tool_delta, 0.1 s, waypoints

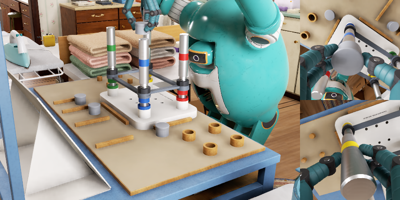R -12 216 1410, 1 100 -5, 27 -5 -96, 20, tips 0 -18 144, 12 20 146, -12 19 146. L -26 185 1120, 2 100 0, -87 2 50, 30, tips 0 23 144, 12 -24 146, -12 -24 146. Base. Camera 516, 0 35 94, 100 0 0

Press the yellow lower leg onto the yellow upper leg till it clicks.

R500499500500500499486t500535478i500469486m500471486 L500500500501500501486t500462479i500531487m500532486 B500500500
